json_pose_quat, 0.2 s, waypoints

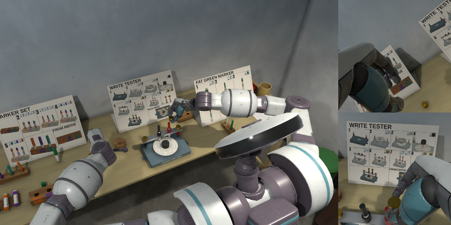R 773 -62 206, 8 49 -87, 99 -17 -1, 11, tips 22 36 153, 23 80 155, 9 55 79. L 726 377 239, 44 11 -89, -90 -1 -44, 30, tips 21 -33 154, 34 -83 155, 9 -84 154. Base. Camera -268 465 1309, 66 -32 -67, -43 -90 1
{"right": {"position": [0.773, -0.062, 0.206], "rotation": [0.166, -0.740, -0.622, -0.193], "gripper": 0.011, "thumb": [0.022, 0.036, 0.153], "index": [0.023, 0.080, 0.155], "middle": [0.009, 0.055, 0.079]}, "left": {"position": [0.726, 0.377, 0.239], "rotation": [0.199, -0.700, 0.675, -0.122], "gripper": 0.030, "thumb": [0.021, -0.033, 0.154], "index": [0.034, -0.083, 0.155], "middle": [0.009, -0.084, 0.154]}, "base": [0.000, 0.000, 0.000]}

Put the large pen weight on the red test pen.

{"right": {"position": [0.774, -0.058, 0.203], "rotation": [0.165, -0.741, -0.622, -0.193], "gripper": 0.000, "thumb": [0.023, 0.044, 0.151], "index": [0.024, 0.072, 0.152]}, "left": {"rotation": [0.196, -0.698, 0.677, -0.125], "gripper": 0.029, "index": [0.034, -0.084, 0.155], "middle": [0.009, -0.083, 0.154]}}
